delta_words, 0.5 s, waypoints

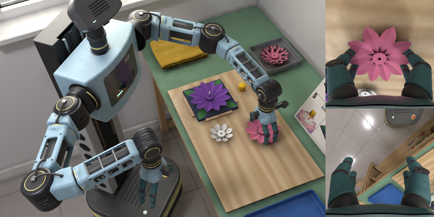R -129 1053 591, 0 100 0, 44 0 90, 112, tips 19 -66 131, 19 66 131, -19 66 131, -19 -66 131. L 265 1219 900, 0 100 0, 32 0 -95, 101, tips 19 58 131, 19 -59 130, -19 -60 131, -19 58 131. Base. Camera 1250, -8 76 65, 99 10 0

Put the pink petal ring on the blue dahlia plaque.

R right 0 tipaway 0 L left 1 up 28 away 1 tipright 1 close 18t500489502i500517503m500516503r500483503 B500500500
